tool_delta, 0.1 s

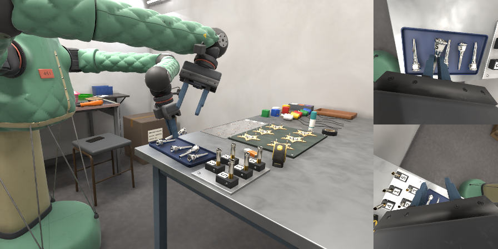R 7 113 608, -33 85 -41, -94 -29 16, 45. L -43 247 786, 26 96 7, 51 -7 -86, 11. Camera 1106, 0 26 97, 100 -2 0

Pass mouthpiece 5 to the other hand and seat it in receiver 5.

R487499493494499499500 L500518476493516504489
